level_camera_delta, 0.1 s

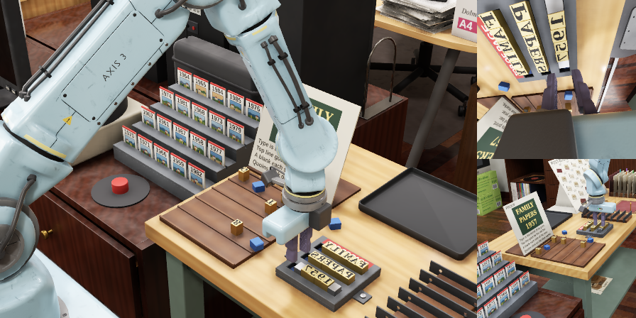R 100 720 895, 2 100 -1, -69 1 -72, 22. Base. Camera 769, 0 53 85, 100 1 0

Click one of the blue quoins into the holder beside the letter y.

R487491538494481492500 B500500500
